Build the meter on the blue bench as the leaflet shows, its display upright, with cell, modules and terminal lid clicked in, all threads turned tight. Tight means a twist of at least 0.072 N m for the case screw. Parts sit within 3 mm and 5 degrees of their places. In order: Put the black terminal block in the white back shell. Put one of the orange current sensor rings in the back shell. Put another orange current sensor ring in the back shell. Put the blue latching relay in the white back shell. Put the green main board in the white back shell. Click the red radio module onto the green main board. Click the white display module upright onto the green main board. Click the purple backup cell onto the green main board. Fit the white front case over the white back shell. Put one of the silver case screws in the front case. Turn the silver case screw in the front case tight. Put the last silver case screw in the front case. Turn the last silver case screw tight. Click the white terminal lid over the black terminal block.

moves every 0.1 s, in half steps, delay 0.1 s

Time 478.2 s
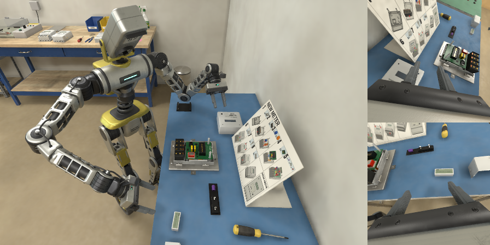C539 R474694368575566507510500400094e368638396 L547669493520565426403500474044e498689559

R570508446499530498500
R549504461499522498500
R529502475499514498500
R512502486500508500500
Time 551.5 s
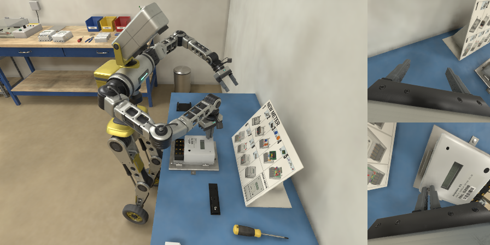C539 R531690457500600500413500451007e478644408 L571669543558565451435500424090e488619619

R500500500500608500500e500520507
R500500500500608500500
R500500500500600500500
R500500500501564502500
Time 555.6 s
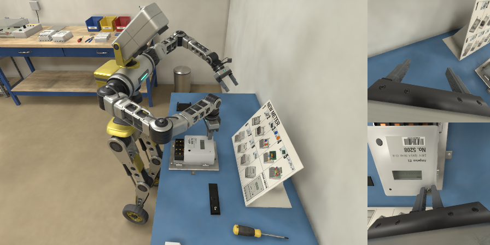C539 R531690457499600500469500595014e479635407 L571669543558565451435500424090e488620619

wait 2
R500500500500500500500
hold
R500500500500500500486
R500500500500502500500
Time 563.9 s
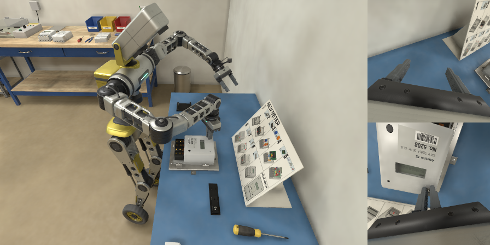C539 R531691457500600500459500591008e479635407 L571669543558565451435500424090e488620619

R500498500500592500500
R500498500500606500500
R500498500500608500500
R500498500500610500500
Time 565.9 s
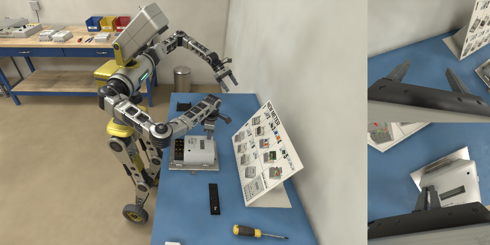C539 R531691457500600500469500405008e478642408 L571669543558565451435500424090e488620619

R500500500500610500500
R500500500500610500500
R500500500500602500500
R498500501500566500500
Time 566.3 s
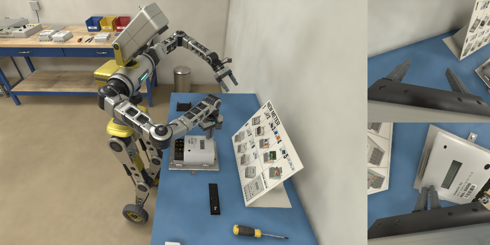C539 R531691456500600500410500456008e478644408 L571669543558565451435500424090e488620619

hold
R500500500
hold
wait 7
R500500500500508500500
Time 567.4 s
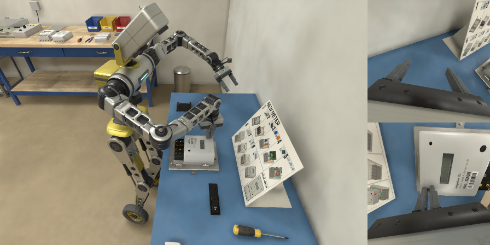C539 R531691457500600500403500475008e478645408 L571669543558565451435500424090e488620619

R500500500500520500500
R500500500500528500500
R500500500500496500500
hold
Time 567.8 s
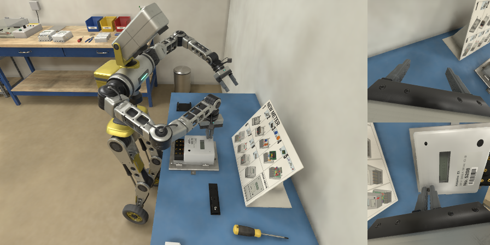C539 R531691457500600500401500486007e478645409 L571669543558565451435500424090e488620619

hold
hold
hold
R500500500500500500510
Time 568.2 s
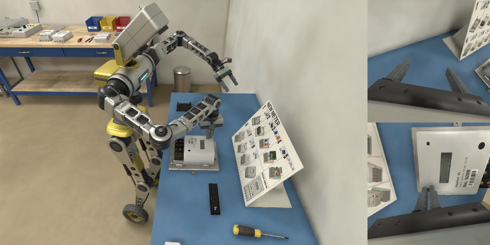C539 R531691457500600500402500479007e478645409 L571669543558565451435500424090e488620619

R500500500500500500508
hold
hold
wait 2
R500500500500498500500
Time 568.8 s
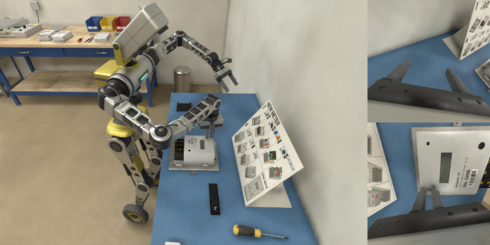C539 R531691457500600500402500479015e478645409 L571669543558565451435500424090e488620619

R500500500500496500500
hold
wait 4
R500500500500500500485
hold
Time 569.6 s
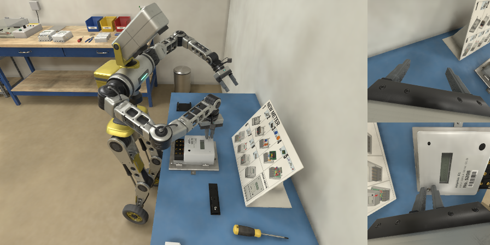C539 R531691457500600500403500478015e478645408 L571669543558565451435500424090e488620619

hold
hold
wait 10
R500500500500504500500
R500500500500512500500
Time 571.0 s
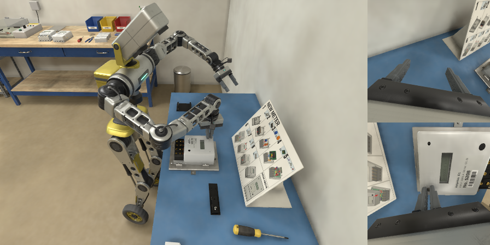C539 R531691457500600500402500478007e478645408 L571669543558565451435500424090e488620619

R500500500500518500500
R500500500500518500500
R500500500500514500500
R500500500500510500500
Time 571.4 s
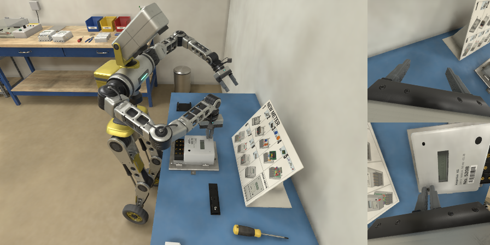C539 R531690457500600500401500489007e478645409 L571669543558565451435500424090e488620619

R500500500500508500500
R500500500500506500500
R500500500500506500500
R500500500500500500500
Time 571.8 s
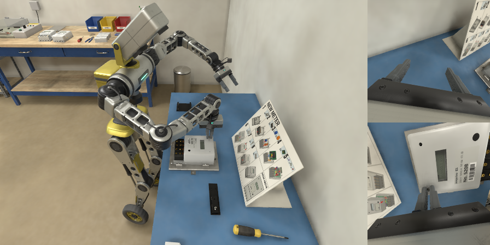C539 R531690457500600500400500494007e478645409 L571669543558565451435500424090e488620619

hold
hold
R500500500500498500500
hold
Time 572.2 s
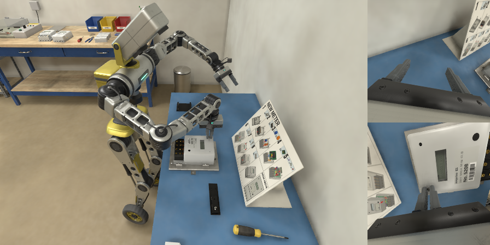C539 R531690457500600500400500494007e478645409 L571669543558565451435500424090e488620619

R500500500500500500510
R500500500500500500508
hold
hold
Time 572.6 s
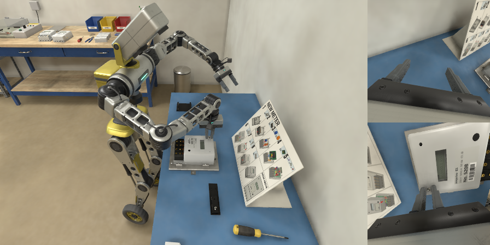C539 R531690457500600500400500494015e478645409 L571669543558565451435500424090e488620619

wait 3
R500498500500484500500
R500496500500462500500
R500494500500434500500
R500492500500412500500
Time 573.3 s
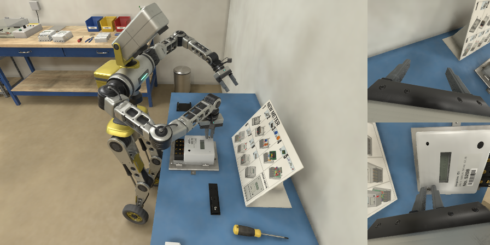C539 R531690457500600500403500475015e478645409 L571669543558565451435500424090e488620619

R500492500500402500500
R500492500500398500500
R500492500500398500500
R500490500502398499500
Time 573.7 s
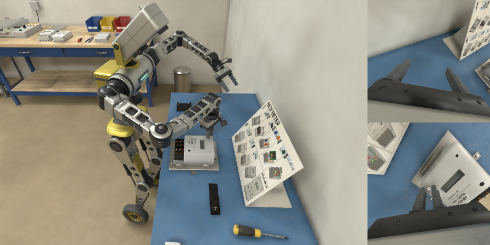C539 R531688457500600500444500417015e478642408 L571669543558565451435500424090e488620619

R500490500502398499500
R500490500500398500500
R500490500499398498500
R500492500499398498500
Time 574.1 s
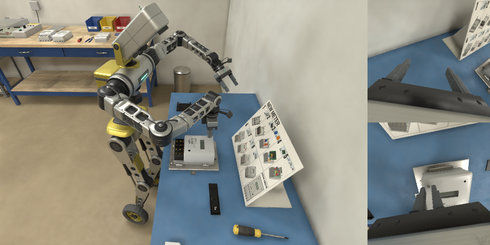C539 R531686457500600500516500401015e478639407 L571669543558565451435500424090e488620619

R500492500500398500500
R500490500500398500500
R500490500500398500500
R500492500500400500500
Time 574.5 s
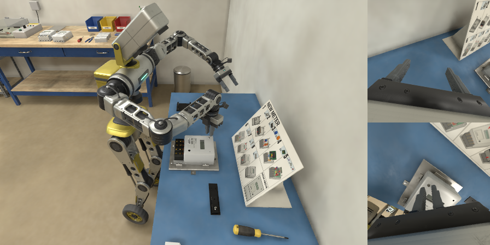C539 R531684457500600500579500439015e479637407 L571669543558565451435500424090e488620619

R502492499500400500500
R500490500500398500500
R500490500500398500500
R500492500500398500500
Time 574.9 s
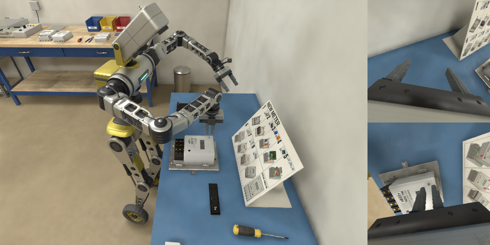C539 R531682457500600500600500509015e479634407 L571669543558565451435500424090e488620619

R500492500500398500500
R500492500500406500500
R500494500500440500500
hold
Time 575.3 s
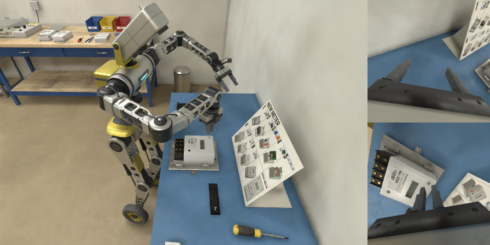C539 R531681457500600500571500571015e479633407 L571669543558565451435500424090e488620619

R500500500500496500500
hold
hold
R500504469500506500518
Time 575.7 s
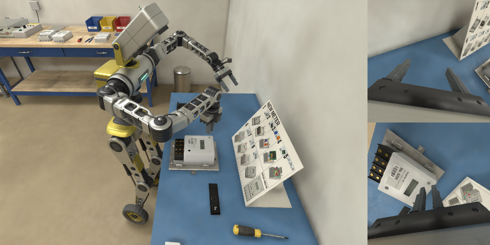C539 R531680457500600500567500574015e479632407 L571669543558565451435500424090e488620619

R502508438500510500500
R501512413500514500500
R502512403500516500500
R503512396500516500500
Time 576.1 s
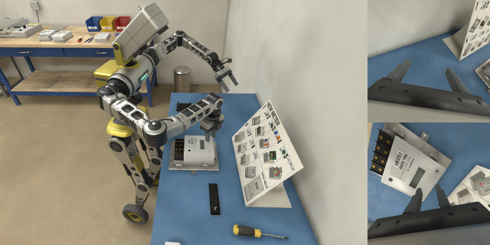C539 R531682443500600500573500569033e474633401 L571669543558565451435500424090e488620619

R503512396500514500500
R503512396500516500500
R501512397500516500500
R501514397498516501500
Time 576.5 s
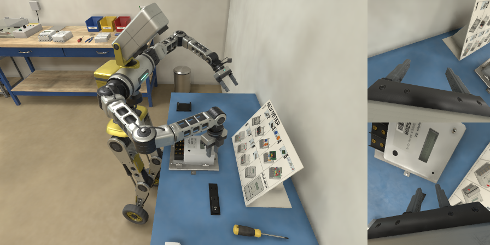C539 R532685420500600501580499560033e466634393 L571669543558565451435500424090e488620619

R503514396498516501500
R503512396500516500500
R503512396499516498500
R503514396499516498500
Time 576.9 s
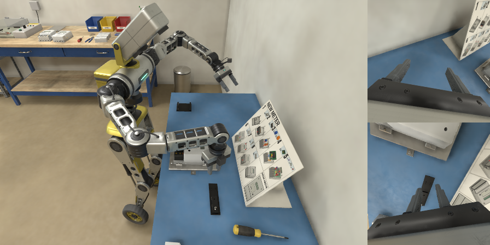C539 R532688398500600501587500550033e461634389 L571669543558565451435500424090e488620619

R504518397498516501500
R502528403498516501500
R502538415500514500500
R502542441499512498500
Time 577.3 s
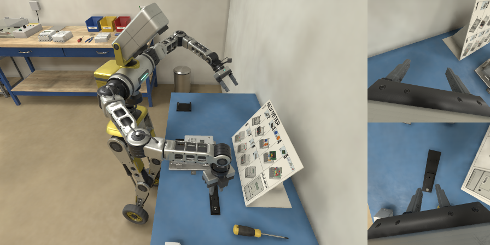C539 R532693377499600500592500539033e461635390 L571669543558565451435500424090e488620619

R503540470497508499500
R503528489
R502514499500502500500
R501506502
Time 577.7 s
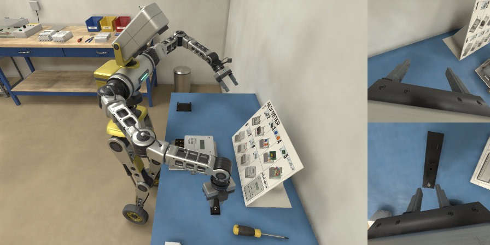C539 R533700370500600500594500534033e465638392 L571669543558565451435500424090e488620619

hold
R500500500
hold
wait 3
R501518497
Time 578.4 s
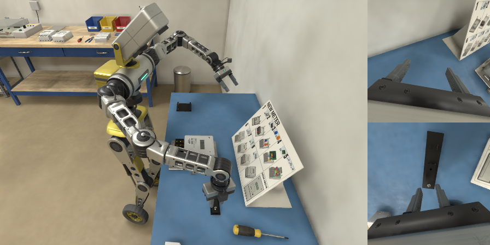C539 R533700370500600500594500534033e465638392 L571669543558565451435500424090e488620619

R500536496
R501538497
R500526500
R501514502
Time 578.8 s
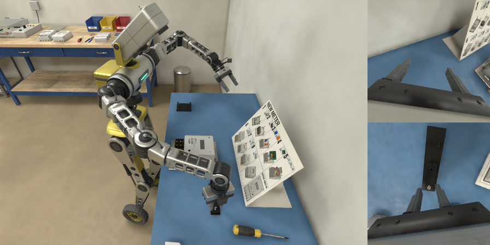C539 R533706370500600500594500534033e466640394 L571669543558565451435500424090e488620619

R500506500
hold
hold
hold
R500500500500500500467
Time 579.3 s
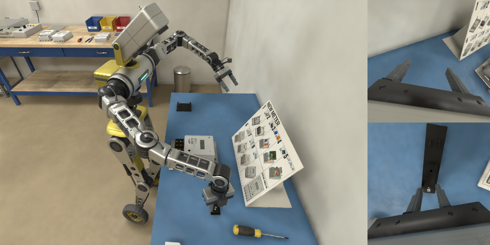C539 R533707370500600500594500534033e466641394 L571669543558565451435500424090e488620619

hold
hold
hold
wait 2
R500470500500498500500
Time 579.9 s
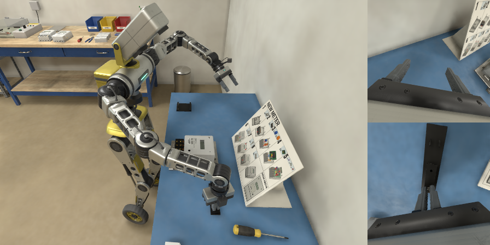C539 R533707370500600500594500534008e466641394 L571669543558565451435500424090e488620619

R499438503500496500500
R500414512500490500500
R499412529500482500500
R497426558500474500500
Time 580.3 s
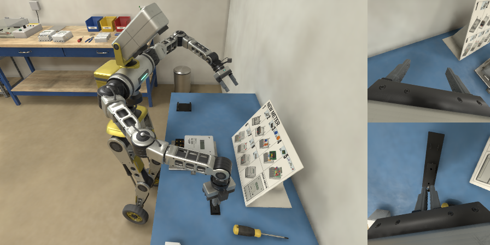C539 R533696371500600500593500537008e464636392 L571669543558565451435500424090e488620619

R495450585500472500500
R497468600501470502500
R497478604501470502500
R497482607501470502500
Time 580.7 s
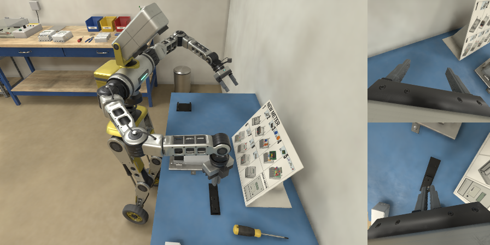C539 R532684387500600499583500555008e460632388 L571669543558565451435500424090e488620619

R497482607500470500500
R497482607502470499500
R497484607503470501500
R497490604501470502500
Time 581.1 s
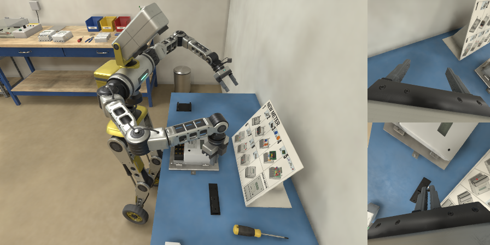C539 R532680410501600499569500572008e462632390 L571669543558565451435500424090e488620619

R499496599500472500500
R497510576500478500500
R498520550501484502500
R500520523
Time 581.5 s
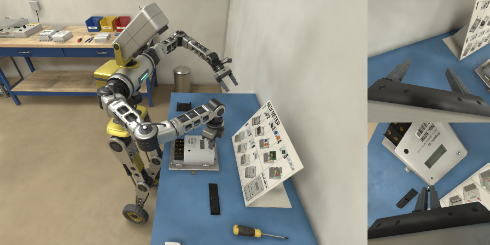C539 R531680430500600499553500585008e468632395 L571669543558565451435500424090e488620619

R501512506502496499500
hold
R499500498500500500500
hold
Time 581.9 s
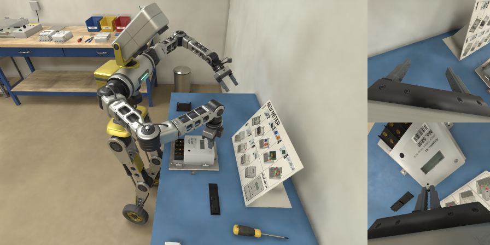C539 R531682433500600500549500587008e469633396 L571669543558565451435500424090e488620619

R500500500
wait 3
R497514499500502500500
R495528499
R496524498
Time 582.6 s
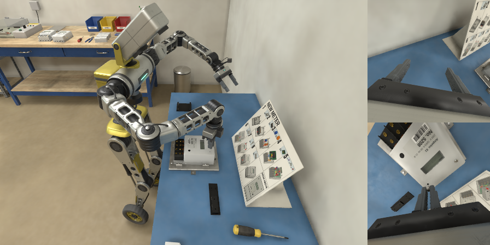C539 R531683433500600500550500587008e469634396 L571669543558565451435500424090e488620619

hold
R500502500
hold
R500502500
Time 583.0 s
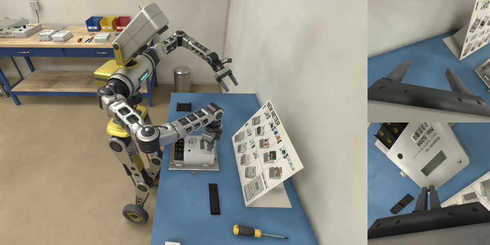C539 R530686433500600500550500586008e469635395 L571669543558565451435500424090e488620619

R502502499
hold
R500502500
R500502500
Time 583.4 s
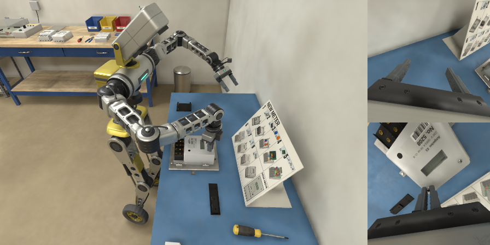C539 R530687432500600500550500586008e469635395 L571669543558565451435500424090e488620619

R502502499
hold
R498502501
R498502501
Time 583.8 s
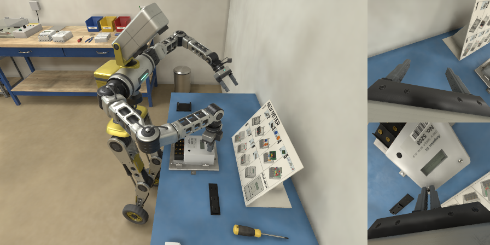C539 R531687432500600500550500586008e469635395 L571669543558565451435500424090e488620619

R500502500
R500502500
R500504500
hold
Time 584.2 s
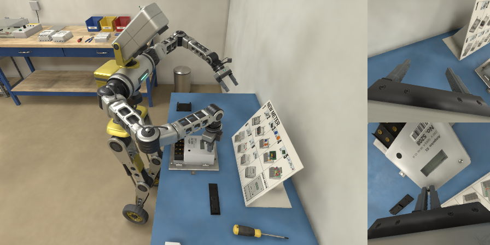C539 R530688432500600500550500586008e469636395 L571669543558565451435500424090e488620619

hold
hold
R498504501
R498510501
R500514500
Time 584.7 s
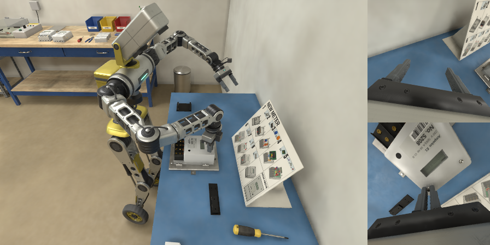C539 R530688432500600500550500586008e468636395 L571669543558565451435500424090e488620619

R500514500
R500506500
hold
hold
R500502500500512500500
